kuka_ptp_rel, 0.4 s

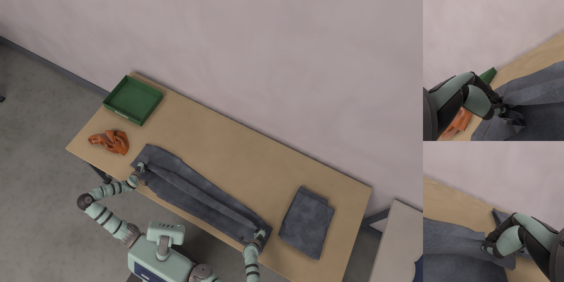R joints 75 124 -69 133 -158 39 -77, 530 -406 883, 44 19 -88, 83 -44 33, 0, tips 16 24 104, 18 37 104, 4 35 104. L joints 41 125 -40 131 29 -47 140, 547 426 880, 50 -1 -86, -79 -42 -45, 0, tips 14 -20 104, 17 -31 101, 4 -32 102. Torso joints 92. Base. Camera 102 -274 2741, 39 20 -90, 48 -88 2

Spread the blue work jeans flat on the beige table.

R: PTP_REL {A1 -0.32, A2 2.61, A3 -4.75, A4 2.88, A5 -4.98, A6 -3.72, A7 3.86}
L: PTP_REL {A1 0.63, A2 0.00, A3 -4.56, A4 2.06, A5 -6.02, A6 -1.44, A7 5.27}
